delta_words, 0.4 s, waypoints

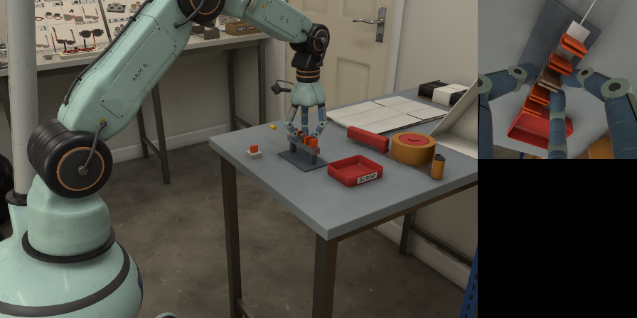R 162 448 1055, 0 100 0, 88 0 48, 26, tips 0 -32 146, 14 8 146, -13 8 147. Camera 522, -2 44 90, 100 4 0

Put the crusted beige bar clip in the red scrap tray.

R right 0 close 12t500506500i495497500m505497500
